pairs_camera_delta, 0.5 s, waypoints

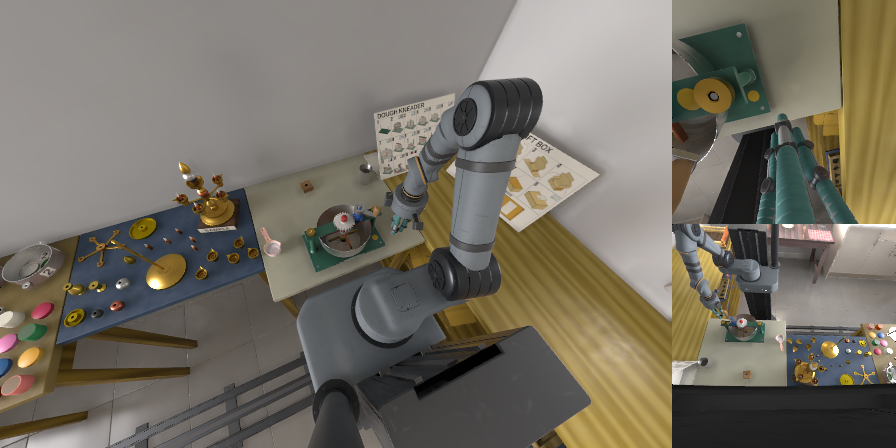R 221 16 824, 0 52 85, 61 -67 41, 21. Base. Head -22 58. Camera 823, 0 -53 -85

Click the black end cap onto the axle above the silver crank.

position x=-71 y=-94 z=-119 rotation rx=-0.4 ry=+0.0 rz=+0.0 grip=-9 | base forward=+0 left=+0 turn_left=+0.0 | head pan=+0.1 tilt=-0.2
